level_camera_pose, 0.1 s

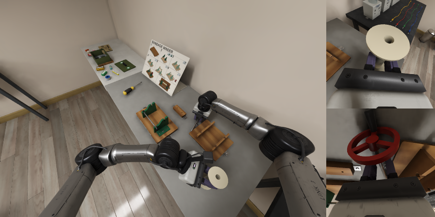R 233 604 389, -3 100 -6, 83 0 -56, 25. L 164 437 35, 85 33 -41, -43 0 -90, 23. Base. Head -1 52. Camera 632, 0 79 61, 100 0 0
R558651347497600494583500444025 L541609259585533459457500410023 B500500500 E500500

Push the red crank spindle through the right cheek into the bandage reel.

R558651347496600494583500444000 L541609259585534459457499410018 E501500
